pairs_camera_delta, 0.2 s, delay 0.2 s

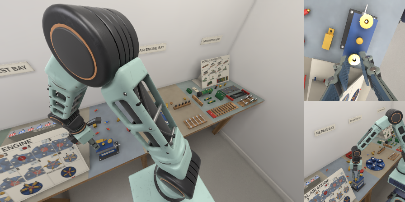R -321 247 568, 0 71 70, 81 41 -41, 23. Base. Camera 714, 0 -71 -71

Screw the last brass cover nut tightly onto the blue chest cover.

position x=+0 y=-3 z=-1 rotation rx=+0.5 ry=-21.9 rz=-22.4 grip=+10 | base forward=+0 left=+0 turn_left=+0.0
